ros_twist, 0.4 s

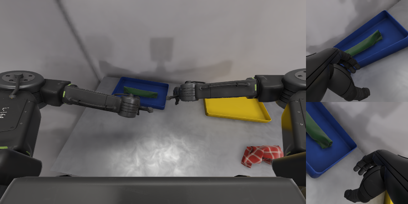R 510 -130 968, 0 1 -100, 100 -1 0, 42, tips 12 12 105, 18 67 105, 3 67 105, -10 67 102, -23 69 92. L 445 79 969, 1 -1 -100, -100 -7 -1, 42, tips 13 -12 104, 18 -67 105, 3 -67 105, -11 -67 102, -23 -68 92. Base. Head 0 54. Camera 127 -1 1480, 58 0 -81, 0 -100 0

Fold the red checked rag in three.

right_twist: {linear: {x: -0.001, y: -0.002, z: -0.002}, angular: {x: 0.00, y: 0.00, z: 0.00}}
right_gripper: {position: 0.042}
right_thumb: {thumb_x: 0.000, thumb_y: 0.000, thumb_z: 0.000}
right_index: {index_x: 0.000, index_y: 0.000, index_z: 0.000}
right_middle: {middle_x: 0.000, middle_y: 0.000, middle_z: 0.000}
right_ring: {ring_x: 0.000, ring_y: 0.000, ring_z: 0.000}
right_little: {little_x: 0.000, little_y: 0.000, little_z: 0.000}
left_twist: {linear: {x: 0.001, y: 0.000, z: 0.001}, angular: {x: 0.00, y: -0.01, z: 0.01}}
left_gripper: {position: 0.042}
left_thumb: {thumb_x: 0.000, thumb_y: 0.000, thumb_z: 0.000}
left_index: {index_x: 0.000, index_y: 0.000, index_z: 0.000}
left_middle: {middle_x: 0.000, middle_y: 0.000, middle_z: 0.000}
left_ring: {ring_x: 0.000, ring_y: 0.000, ring_z: 0.000}
left_little: {little_x: 0.000, little_y: 0.000, little_z: 0.000}
cmd_vel: {linear: {x: 0.000, y: 0.000}, angular: {z: 0.000}}
head: {pan: 0.00, tilt: 0.00}
